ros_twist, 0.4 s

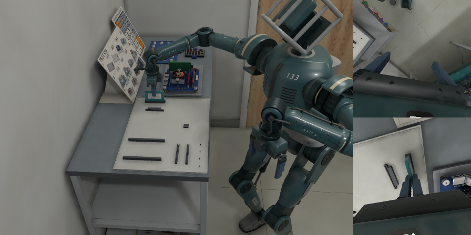R 411 -565 916, 0 0 -100, -57 -82 0, 6. L 413 262 1115, 0 0 -100, 0 100 0, 110. Base. Camera 1015 811 1916, -37 -70 -62, -87 50 -4

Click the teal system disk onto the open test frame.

right_twist: {linear: {x: 0.000, y: 0.000, z: 0.030}, angular: {x: 0.00, y: 0.00, z: 0.00}}
right_gripper: {position: 0.000}
left_twist: {linear: {x: 0.000, y: 0.000, z: 0.000}, angular: {x: 0.00, y: 0.00, z: 0.00}}
left_gripper: {position: 0.110}
cmd_vel: {linear: {x: 0.000, y: 0.000}, angular: {z: 0.000}}
